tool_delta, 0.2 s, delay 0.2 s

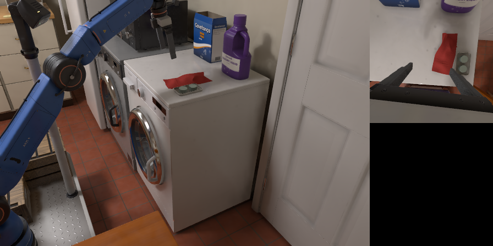R -79 423 1298, 16 98 12, 40 4 -92, 124. Camera 664, 0 53 85, 100 0 0

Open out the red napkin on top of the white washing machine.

R511520528498498501475
